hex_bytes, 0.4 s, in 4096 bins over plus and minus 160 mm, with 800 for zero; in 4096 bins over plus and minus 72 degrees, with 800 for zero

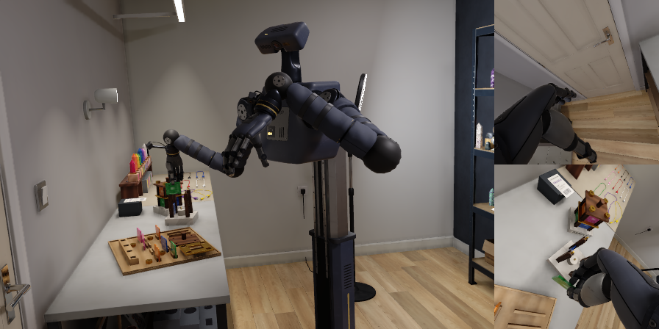R -371 400 2114, 6 97 -23, -17 24 96, 1, tips 15 33 125, 20 50 122, 4 47 119, -13 68 122, -28 70 109. L -14 189 1163, 0 100 0, 84 0 54, 96, tips 15 12 123, 21 -106 124, 4 -106 125, -13 -107 122, -28 -104 102. Base. Camera 625, -1 16 99, 100 6 0

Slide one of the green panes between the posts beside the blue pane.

70CAD16AD80384E937FF0800800800800800800800800800800800800800800800800800800800800800000800800800800800800800800800800800800800800800800800800
